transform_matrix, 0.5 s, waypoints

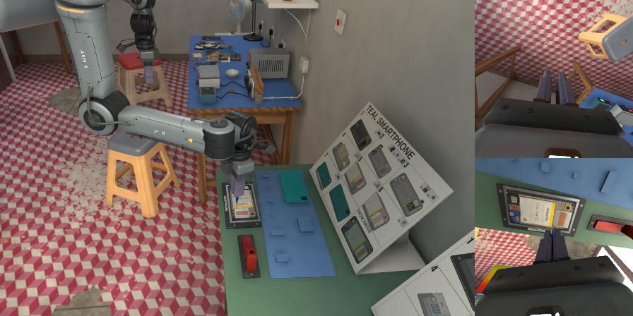R 216 -506 85, 0 0 -100, -50 -87 0, 7. L 455 70 191, -1 0 -100, 62 79 -1, 15. Base. Camera -405 -906 721, 68 44 -58, 56 -83 3
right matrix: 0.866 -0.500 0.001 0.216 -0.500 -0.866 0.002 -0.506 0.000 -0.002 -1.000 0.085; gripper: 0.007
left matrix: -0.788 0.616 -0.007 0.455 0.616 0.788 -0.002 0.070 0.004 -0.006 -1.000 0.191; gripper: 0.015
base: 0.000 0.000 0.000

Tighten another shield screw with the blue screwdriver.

right matrix: 0.866 -0.500 0.002 0.214 -0.500 -0.866 0.002 -0.504 0.000 -0.002 -1.000 0.081; gripper: 0.000
left matrix: -0.786 0.618 -0.010 0.455 0.618 0.786 -0.001 0.070 0.007 -0.007 -1.000 0.191
base: 0.000 0.000 0.001
